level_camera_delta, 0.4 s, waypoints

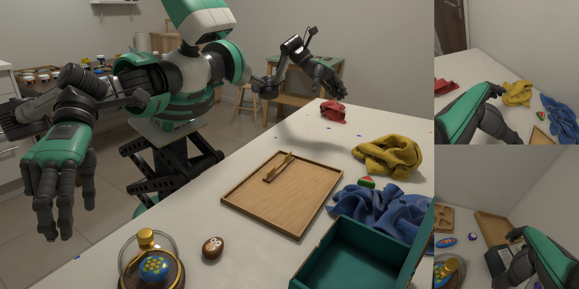R -203 269 295, 3 94 -35, 8 -35 -93, 86, tips 14 -4 124, 24 97 125, 7 98 125, -10 40 66, -22 40 59. L 383 262 892, 5 64 -77, -96 -18 -21, 96, tips 15 12 123, 21 -106 124, 4 -106 125, -13 -107 122, -28 -104 102. Base. Camera 469, 0 46 89, 100 0 0

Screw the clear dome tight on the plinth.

done
